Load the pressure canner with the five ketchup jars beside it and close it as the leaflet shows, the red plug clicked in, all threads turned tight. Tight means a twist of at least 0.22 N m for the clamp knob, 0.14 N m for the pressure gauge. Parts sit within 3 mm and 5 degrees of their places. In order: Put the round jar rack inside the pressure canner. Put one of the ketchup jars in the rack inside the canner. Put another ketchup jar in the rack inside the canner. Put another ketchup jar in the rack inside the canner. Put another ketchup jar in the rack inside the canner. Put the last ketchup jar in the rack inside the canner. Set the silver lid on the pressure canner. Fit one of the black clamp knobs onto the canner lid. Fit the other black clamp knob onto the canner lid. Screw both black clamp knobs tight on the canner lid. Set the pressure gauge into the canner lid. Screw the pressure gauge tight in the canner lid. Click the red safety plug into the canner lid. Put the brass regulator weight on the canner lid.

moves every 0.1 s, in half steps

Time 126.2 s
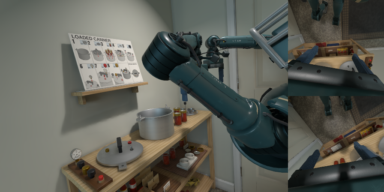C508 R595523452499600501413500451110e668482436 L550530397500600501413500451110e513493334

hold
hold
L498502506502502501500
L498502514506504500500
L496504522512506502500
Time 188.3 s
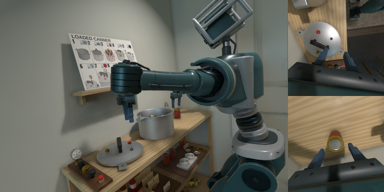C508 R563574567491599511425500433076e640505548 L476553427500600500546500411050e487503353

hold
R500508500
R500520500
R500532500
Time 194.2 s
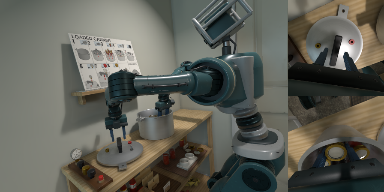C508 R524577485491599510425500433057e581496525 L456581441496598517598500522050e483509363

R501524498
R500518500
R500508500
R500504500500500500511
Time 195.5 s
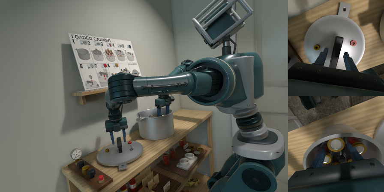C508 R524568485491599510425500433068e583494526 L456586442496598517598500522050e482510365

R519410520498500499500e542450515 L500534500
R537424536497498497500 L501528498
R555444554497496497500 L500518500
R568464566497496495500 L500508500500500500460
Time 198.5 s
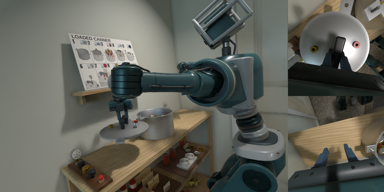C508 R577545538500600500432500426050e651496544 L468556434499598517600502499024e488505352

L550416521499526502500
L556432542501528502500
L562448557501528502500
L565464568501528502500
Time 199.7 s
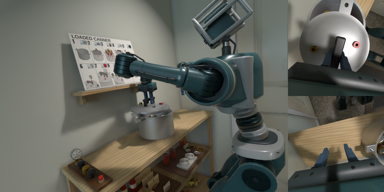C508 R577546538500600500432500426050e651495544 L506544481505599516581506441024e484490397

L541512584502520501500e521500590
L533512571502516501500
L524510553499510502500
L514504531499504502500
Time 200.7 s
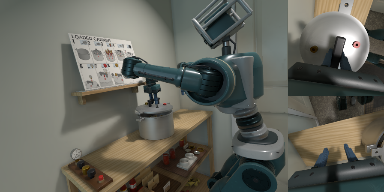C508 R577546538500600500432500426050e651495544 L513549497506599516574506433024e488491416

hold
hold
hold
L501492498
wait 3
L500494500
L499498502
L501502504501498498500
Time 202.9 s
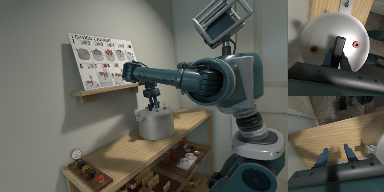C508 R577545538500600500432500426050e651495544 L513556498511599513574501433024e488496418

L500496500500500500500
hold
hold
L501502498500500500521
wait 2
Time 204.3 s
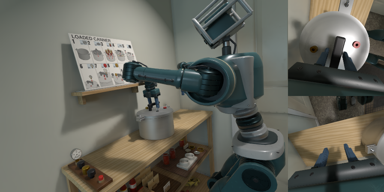C508 R577546538500600500432500426050e651495544 L513556497511599513574501433045e488496418

L470484468
L453480448
L441482434500502500505
L438490423498506499500e479500418
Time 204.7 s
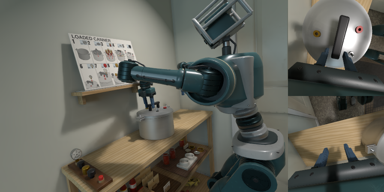C508 R577545538500600500432500426050e651495544 L503552487511599513574501433046e484496406

L441498417498510501500e484502416
L443502414499514502500e487506410
L443502412499518502500
L441506411497522503500
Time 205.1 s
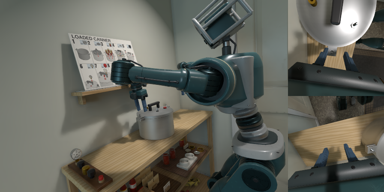C508 R577545538500600500432500426050e651495544 L490552468511599512566502425050e481497386

L441510413497524503500
L440512415497526503500
L440514417499526504500
L439518419499528504500
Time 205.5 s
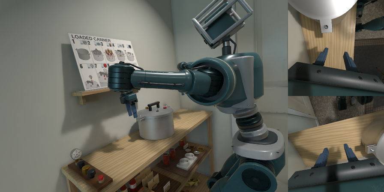C508 R577545538500600500432500426050e651495544 L477555448510599509551503414050e482502369

L439520419498530506500e514516440
L439524419496532505500e516510446
L439528419496532505500
L440532421499534504500
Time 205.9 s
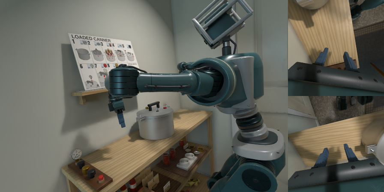C508 R577546538500600500432500426050e651495544 L464560430507600505529503404050e485506357

L440538421499534504500
L442542422498534506500
L444546424498534506500
L445550427498532506500
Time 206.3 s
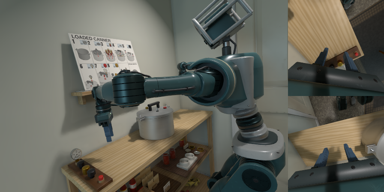C508 R577545538500600500432500426050e651495544 L451570413505600503504502400050e489511349

L446554429498530506500
L449558432499528504500
L453558435499526504500
L459552444499522504500
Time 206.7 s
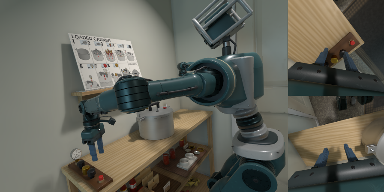C508 R577545538500600500432500426050e651495544 L440582398502600501483501402050e491514345

L467540457499516504500
L480522475499508502500
L493510489
hold
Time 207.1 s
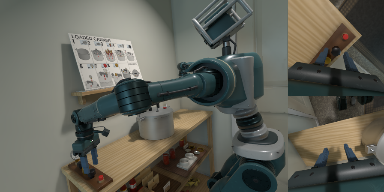C508 R577545538500600500432500426050e651495544 L435588391500600500475500403050e491515345

L500500500
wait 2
L498506501e497496503
L494516500e496496507
L494524500e491500508
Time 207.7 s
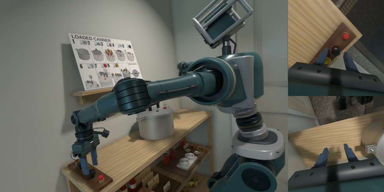C508 R577545538500600500432500426050e651495545 L434590391500600500475500403050e491515346

L496528501e495504511
L498524501
L500520500
L500512500
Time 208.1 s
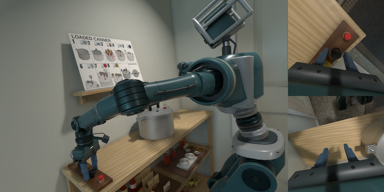C508 R577545538500600500432500426050e651495545 L433595391500600500475500403050e489516348

hold
hold
L500500500500500500460
L500500500500500500460
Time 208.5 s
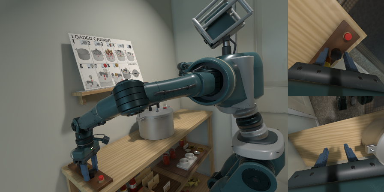C508 R577545538500600500432500426050e651495545 L433596391500600500475500403050e489516348

L500500500500500500460
L500500500500500500462
hold
hold
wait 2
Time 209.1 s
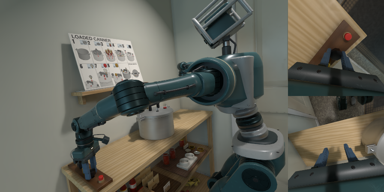C508 R577545538500600500432500426050e651495545 L433596391500600500475500403032e489516348

L505478504
L512454510500502500500
L523434522
L538426532
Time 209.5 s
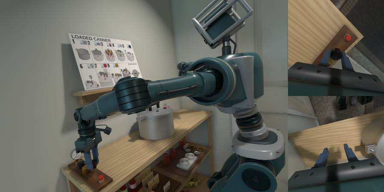C508 R577545538500600500432500426050e651495545 L437585395500600500474500403032e491514345

L551430545500502500500
L560436552
L566442558498502499500
L567446560
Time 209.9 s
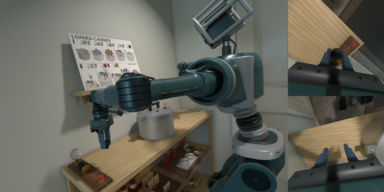C508 R577545538500600500432500426050e651495545 L451571406499600499473499404032e492512344

L569450563501504498500
L568454565501504498500e486480527
L568456566e484472531
L570458567500502500500e481474540
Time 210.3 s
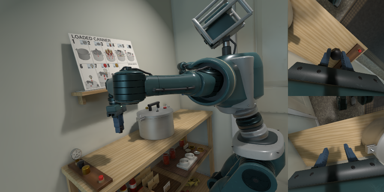C508 R577546538500600500432500426050e651495544 L466561421500600500471500404032e489508349

L569462569500504500500
L568466571
L568470571499502498500
L568472573499504498500
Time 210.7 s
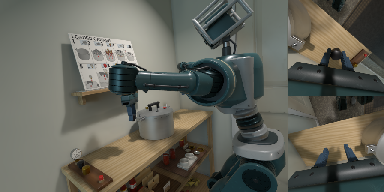C508 R577545538500600500432500426050e651496544 L481553437500600499469499405032e485503361

L567474575
L569474577502502501500e488468580
L569478577502502501500e493466584
L569480577500504500500e498470589
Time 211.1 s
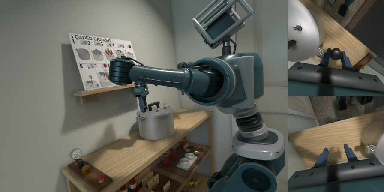C508 R577545538500600500432500426050e651495544 L496548454500600499467499406032e482496378

L567482577e504474591
L566484579e511476593
L565486580502502501500e518480593
L567490581e523484595
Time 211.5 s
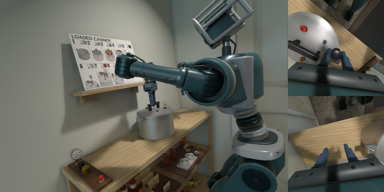C508 R577546538500600500432500426050e651495545 L511545471500600499465499406032e484491400

L565496582501502498500e530488595
L563502582501504498500
L560510583
L558514584502502501500
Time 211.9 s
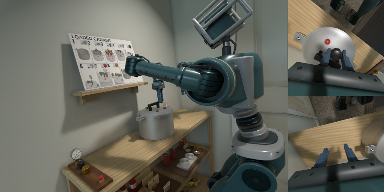C508 R577545538500600500432500426050e651495544 L525546490501600498463499407032e491489421

L553518587
L545518591500502500500
L536520596
L525520595502502501500
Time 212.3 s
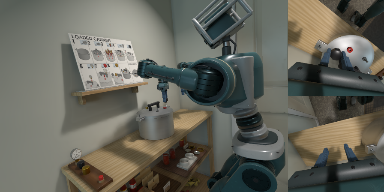C508 R577545538500600500432500426050e651495544 L534550510501600497462498407032e504493440

L516518584
L509514567
L504510541
L499504518
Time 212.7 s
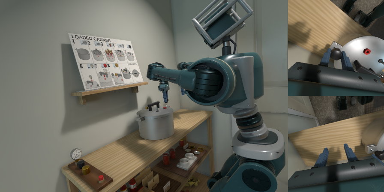C508 R577545538500600500432500426050e651495544 L537552523501600498462498407032e516498451

L496500505
L498500501
hold
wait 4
L500502500
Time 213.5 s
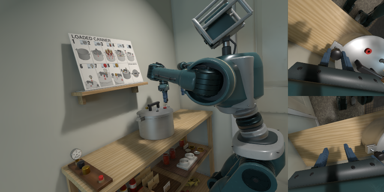C508 R577545538500600500432500426050e651495544 L536553523501600498462499407032e517498452

L498504499
L498506501
L498510501502500499500
L500512500
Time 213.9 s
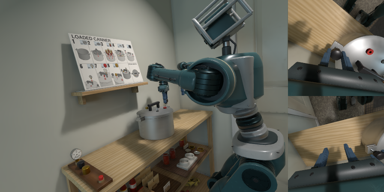C508 R577545538500600500432500426050e651495544 L536554523501600499462500407032e516499451

L500510500
L500510500
L500510500
L500510500
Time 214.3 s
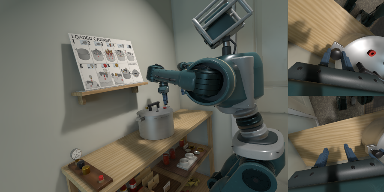C508 R577545538500600500432500426050e651495544 L536556523501600499462500407032e515500451

L500512500
L500510500
L500508500
L500506500
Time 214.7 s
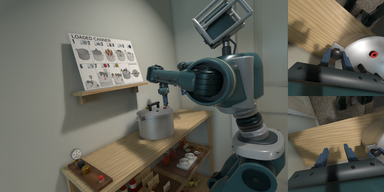C508 R577545538500600500432500426050e651495544 L536559523501600499462500407033e515501451

L500504500
hold
hold
L498504499500500500514
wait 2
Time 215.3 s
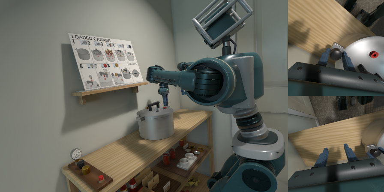C508 R577545538500600500432500426050e651495544 L536559523501600499462500407039e515502451

hold
hold
hold
L500476500
L497452495500500500504
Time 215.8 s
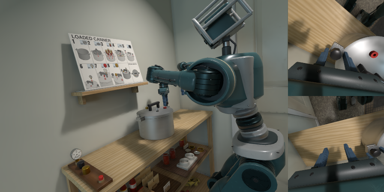C508 R577545538500600500432500426050e651495544 L536557523501600499462500407046e515501451

L490438478e487458481
L481436461
L469448438500498500500
L459464421
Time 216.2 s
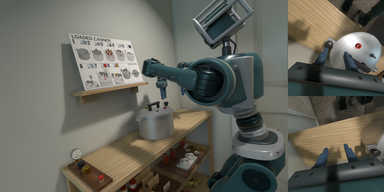C508 R577545538500600500432500426050e651495544 L532544515501600500462500407050e508492443

L454482411498498499500
L453494408498498499500
L451500408
L448502409500498500500
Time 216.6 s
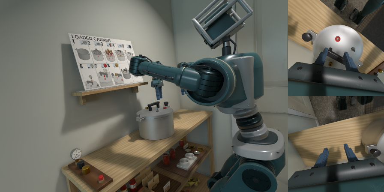C508 R577545538500600500432500426050e651495544 L521542495501600500463500407050e494489425

L446506410498496499500e454500411
L443510412498496499500e461502409
L440512415
L435514418498498499500
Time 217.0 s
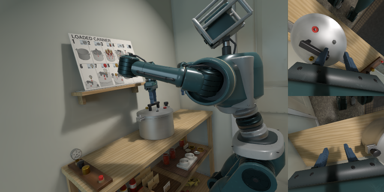C508 R577545538500600500432500426050e651495544 L509544476501600500466501406050e485490404

L435514420498496499500
L434516421
L434518421500498500500
L431518423e499518414
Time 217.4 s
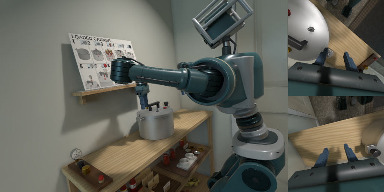C508 R577545538500600500432500426050e651495544 L495547458501600500468501405050e481496384

L430518427498496501500
L430518429
L427522430500496500500
L424524433
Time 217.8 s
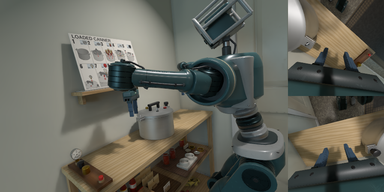C508 R577545538500600500432500426050e651495544 L479551442501600500470500405050e483501367

L424526435500498500500
L423528437499496502500
L422532439e514512460
L424534441500496500500
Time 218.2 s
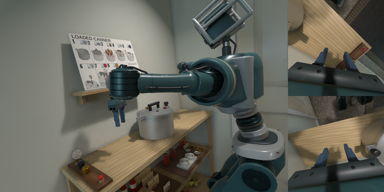C508 R577545538500600500432500426050e651495544 L464557429500600500472500404050e486506356

L423538445500496500500
L421546449
L423550451499498502500
L424552456499496502500
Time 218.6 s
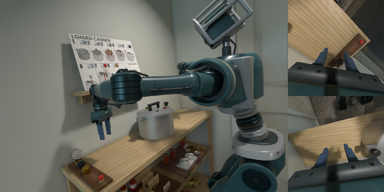C508 R577545538500600500432500426050e651495544 L445568415501600500474500403050e487509354

L422554462499496502500
L419556469
L419556484500498500500
L421556499500496500500
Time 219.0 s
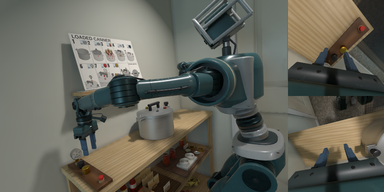C508 R577545538500600500432500426050e651495544 L427580408501600500477500403050e483513361

L432548511
L447538517
L468522515501500502500
L485508508
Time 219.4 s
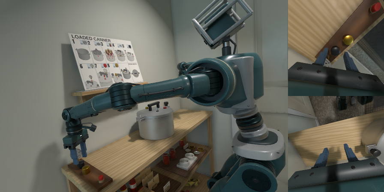C508 R577545538500600500432500426050e651495544 L415588410501600500478500402050e480518375

L495502503
hold
hold
hold
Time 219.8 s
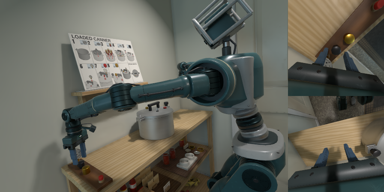C508 R577545538500600500432500426050e651495544 L415589410500600500478500402050e480518376

hold
R480502492 L500510500
R458504485 L502522501
R436506478e434478505 L502530501
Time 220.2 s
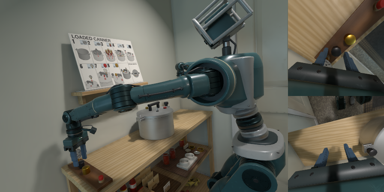C508 R571546536500600500432500426050e647494545 L415592410500600500478500402050e480519376

R421506472e418474502 L500530500
R412508467 L500520500
R409512468 L500512500500500500460
R411514469 L500504500500498500460
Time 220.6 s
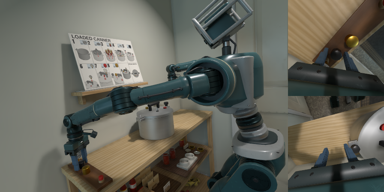C508 R551548528501600500432500426050e627490545 L415596410500600500478500402045e480521378

R413516469 L500500500500500500460
R428516474 L500498500500500500460
R446516479e446502486
R468510488e468496488
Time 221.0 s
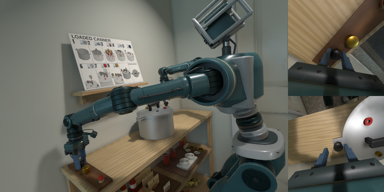C508 R537551523500600500432500426050e610491541 L415596410500600500479500402033e480521378

R487506496e487496494
Re498500499
hold
hold
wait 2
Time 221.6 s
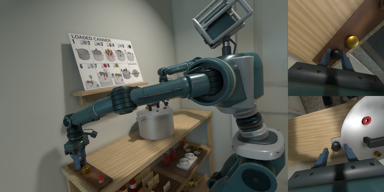C508 R536552523500600500432500426050e609490541 L415596410500600500479500402033e480521378

hold
hold
L499502502
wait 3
R500510500 L504478499500498500500
